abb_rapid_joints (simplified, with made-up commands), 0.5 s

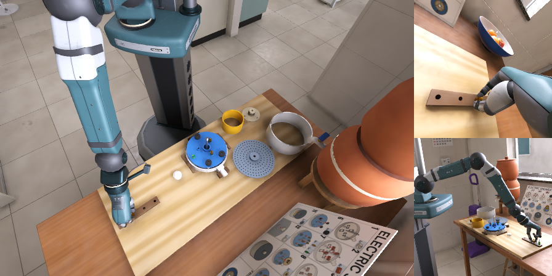R joints -13 66 87 -11 -4, 671 157 44, 1 -4 -100, 96 28 0, 4, tips 15 31 124, 16 55 126, 7 44 75. Torso joints 728. Base. Camera 732 419 748, -51 -10 -86, -23 97 2
MoveAbsJ [-13.2,66.4,87.2,-10.7,-3.6], v10, fine, tool0;
g_MoveTo 3.7;
Set_thumb [15.0,30.8,124.3];
Set_index [16.1,55.3,126.4];
Set_middle [6.6,43.6,74.5];
Set_torso [728.0];
Set_base [0.0,0.0,0.0];

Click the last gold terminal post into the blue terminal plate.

MoveAbsJ [-16.3,57.9,98.6,-13.6,-3.8], v150, fine, tool0;
g_MoveTo 0.0;
Set_thumb [15.9,38.5,123.2];
Set_index [17.4,45.9,123.2];
Set_middle [6.6,43.6,69.3];
